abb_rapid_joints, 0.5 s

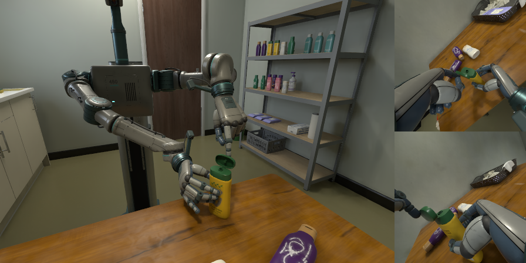R joints 73 -22 72 36 -20 53 -9, 691 276 81, 59 76 -26, 80 -60 7, 30, tips 16 18 122, 21 63 123, 4 61 123, -12 58 119, -28 101 98. L joints 98 64 92 91 -77 -89 62, 609 319 176, -14 -1 -99, -98 -12 14, 0, tips 33 -78 94, 29 -110 115, 5 -29 74, -8 -26 68, -19 -28 65. Torso joints 706. Camera 1097 134 393, -92 21 -33, 22 98 0
T_ROB_R: MoveAbsJ [72.8,-21.9,71.5,36.5,-19.9,53.4,-8.5], vmax, fine, tool0;
T_ROB_R: g_MoveTo 29.7;
T_ROB_R: Set_thumb [15.5,17.5,121.8];
T_ROB_R: Set_index [20.6,63.1,122.8];
T_ROB_R: Set_middle [3.8,61.3,122.6];
T_ROB_R: Set_ring [-12.4,58.1,119.3];
T_ROB_R: Set_little [-28.3,101.5,98.4];
T_ROB_L: MoveAbsJ [97.6,63.6,91.5,91.3,-76.9,-89.2,62.3], vmax, fine, tool0;
T_ROB_L: g_MoveTo 0.0;
T_ROB_L: Set_thumb [32.8,-78.3,94.3];
T_ROB_L: Set_index [28.9,-110.0,115.5];
T_ROB_L: Set_middle [5.4,-29.2,74.4];
T_ROB_L: Set_ring [-7.9,-25.8,68.3];
T_ROB_L: Set_little [-19.1,-28.5,64.5];
Set_torso [706.0];

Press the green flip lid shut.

T_ROB_R: MoveAbsJ [72.6,-22.1,71.4,36.0,-20.0,53.2,-8.3], vmax, fine, tool0;
T_ROB_R: g_MoveTo 14.7;
T_ROB_R: Set_thumb [16.2,31.2,119.3];
T_ROB_R: Set_index [20.7,54.9,120.8];
T_ROB_R: Set_middle [4.2,57.5,121.0];
T_ROB_R: Set_ring [-11.8,55.9,118.4];
T_ROB_R: Set_little [-28.1,100.7,98.6];
T_ROB_L: MoveAbsJ [95.6,58.7,93.2,88.1,-78.3,-89.7,64.2], vmax, fine, tool0;
T_ROB_L: Set_thumb [32.7,-78.4,95.1];
T_ROB_L: Set_index [29.1,-110.7,115.6];
T_ROB_L: Set_middle [5.4,-28.9,74.7];
T_ROB_L: Set_ring [-8.1,-25.7,68.2];
T_ROB_L: Set_little [-18.3,-28.6,64.3];
Set_torso [707.4];
